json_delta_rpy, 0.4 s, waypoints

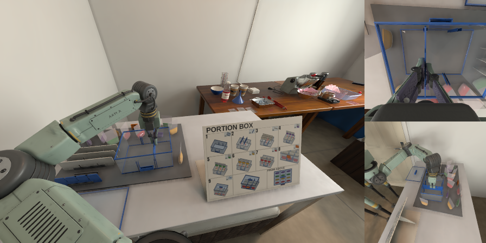R 679 -41 118, 0 1 -100, 17 98 1, 2. Base. Camera 238 -30 542, 75 -27 -60, -34 -94 0

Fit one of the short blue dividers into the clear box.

{"arm": {"position": {"x": -0.5, "y": 0.3, "z": -45.9}, "rotation": {"roll": 0.0, "pitch": -0.1, "yaw": 0.1}, "grip": 0.00}, "base": {"forward": -0.2, "left": 0.0, "turn_left": 0.0}}
